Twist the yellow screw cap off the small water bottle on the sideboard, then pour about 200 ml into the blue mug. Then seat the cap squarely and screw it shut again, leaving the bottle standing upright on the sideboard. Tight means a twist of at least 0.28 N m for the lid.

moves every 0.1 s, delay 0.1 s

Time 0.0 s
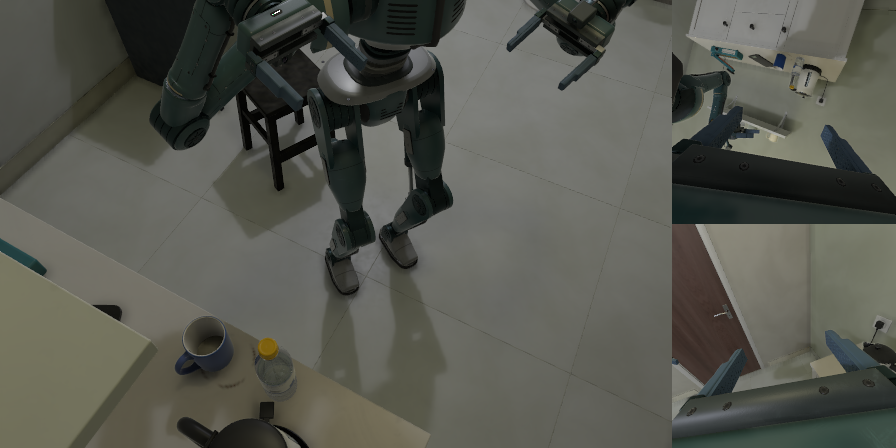C557 R497615382568525431430492429110e425669417 L586654434426534441564508424110e641693511

hold
R499502499 L499500499
R498505497500501500500 L498501497499501498500
R496512493501503500500 L496502492497501496500
R494520488501505500500 L494503487496502494500
R491529482501507500500 L491504481494504491500
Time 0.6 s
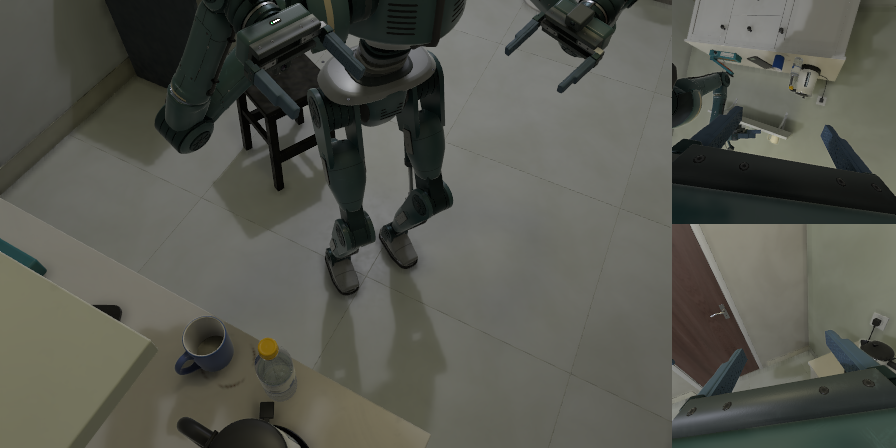C557 R495619379566525429428492431110e426672418 L585654431427535441564504423110e642693509

R488536478502509500500 L489506476493504488500
R486541476502510499500 L488507473492504487500
R486542476502510499500 L488506473491505486500
R486542476502510500500 L488506473492506486500
R485543476502510500500 L488506472492506487500
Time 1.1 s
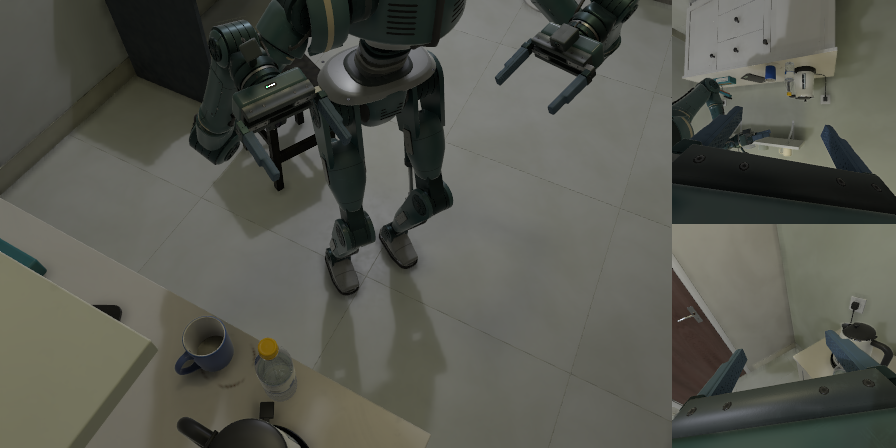C557 R489639367553527420418495444110e435692428 L579657418431544442554478419110e642690494

R485543476503510500500 L487507472492506487500
R486541476503510500500 L487507474492506487500
R486542476502510500500 L488506473492506487500
R486543476502510500500 L488506472493506487500
R486542476502510500500 L487506473493507486500
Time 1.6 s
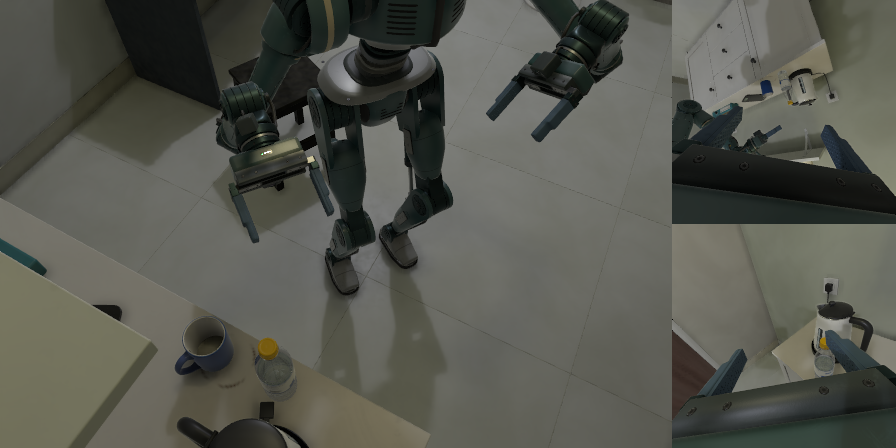C557 R481662353538530412408497460110e444705443 L572661402437553443536455418110e638685479

R486542476502510500500 L487506473493507486500
R486541477502510500500 L488506473493507487500
R487540478502510499500 L488506473493507488500
R488536480501508499500 L490505476494507489500
R490531483501507500500 L491504480495506491500
